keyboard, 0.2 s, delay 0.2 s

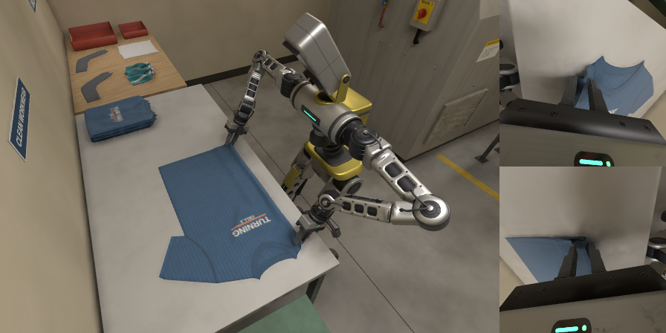R -112 948 1102, -41 88 -22, 78 47 41, 23. L 175 948 545, -41 88 -21, -79 -47 -41, 22. Base. Camera 973, -1 71 70, 100 1 0

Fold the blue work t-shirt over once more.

R> d1 r6 w1 i2 l3 z2 L> d2 r6 w1 i2 l3 z2
